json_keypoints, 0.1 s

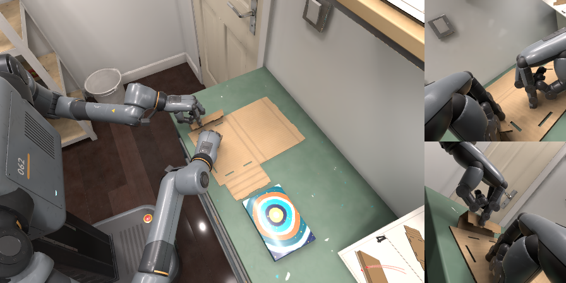R 522 52 13, 32 42 -85, 51 67 53, 0, tips 24 43 81, 24 48 124, 6 44 75, -13 40 67. L 511 130 39, 39 -25 -88, -88 18 -44, 0, tips 23 -44 81, 23 -47 124, 6 -44 75, -13 -40 67. Base. Camera 402 -411 756, 14 53 -84, 93 -36 -6
{"right": {"points": [483.2, 1.2, 114.5, 516.7, 45.0, 7.4, 527.0, 58.5, 18.0], "thumb": [23.7, 43.4, 80.7], "index": [23.6, 48.4, 124.1], "middle": [5.6, 43.9, 74.7], "ring": [-13.1, 40.3, 66.8]}, "left": {"points": [463.8, 160.2, 145.5, 502.2, 131.6, 35.0, 519.8, 127.9, 43.9], "thumb": [23.0, -43.9, 80.7], "index": [23.5, -47.3, 123.9], "middle": [5.6, -43.6, 74.9], "ring": [-13.1, -40.3, 67.2]}, "base": [0.0, 0.0, 0.000]}

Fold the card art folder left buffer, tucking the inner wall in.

{"right": {"points": [485.5, 7.4, 97.1, 517.1, 49.2, -11.3, 527.6, 62.9, -1.1], "thumb": [24.0, 44.6, 81.1], "index": [24.6, 54.3, 125.1], "middle": [5.6, 44.0, 74.8], "ring": [-13.1, 40.2, 67.3]}, "left": {"points": [465.9, 168.2, 153.9, 504.0, 139.4, 43.4, 521.6, 135.7, 52.2], "thumb": [23.1, -44.2, 80.8], "index": [23.7, -45.4, 123.3], "middle": [5.6, -43.4, 75.1], "ring": [-12.9, -39.9, 67.9]}}
